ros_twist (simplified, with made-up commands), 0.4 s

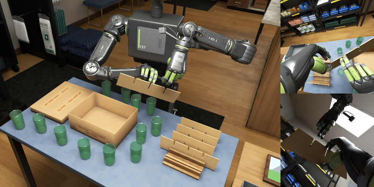R 452 98 328, 97 16 -19, 13 32 94, 61, tips 15 8 125, 24 83 125, 6 86 125, -10 42 58, -22 41 53. L 456 173 387, -7 -30 -95, -97 -22 14, 20, tips 15 -29 124, 24 -64 125, 6 -64 125, -10 -40 66, -22 -39 59. Base. Camera 1361 344 981, -77 -24 -60, -33 95 3

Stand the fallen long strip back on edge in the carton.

right_twist: {linear: {x: 0.000, y: 0.000, z: 0.000}, angular: {x: 0.00, y: 0.00, z: 0.00}}
right_gripper: {position: 0.047}
right_thumb: {thumb_x: 0.000, thumb_y: 0.000, thumb_z: 0.000}
right_index: {index_x: 0.000, index_y: 0.000, index_z: 0.000}
right_middle: {middle_x: 0.000, middle_y: 0.000, middle_z: 0.000}
right_ring: {ring_x: 0.000, ring_y: 0.000, ring_z: 0.000}
right_little: {little_x: 0.000, little_y: 0.000, little_z: 0.000}
left_twist: {linear: {x: 0.002, y: -0.001, z: -0.011}, angular: {x: 0.00, y: 0.00, z: 0.00}}
left_gripper: {position: 0.020}
left_thumb: {thumb_x: 0.000, thumb_y: 0.000, thumb_z: 0.000}
left_index: {index_x: 0.000, index_y: 0.000, index_z: 0.000}
left_middle: {middle_x: 0.000, middle_y: 0.000, middle_z: 0.000}
left_ring: {ring_x: 0.000, ring_y: 0.000, ring_z: 0.000}
left_little: {little_x: 0.000, little_y: 0.000, little_z: 0.000}
cmd_vel: {linear: {x: 0.000, y: 0.000}, angular: {z: 0.000}}
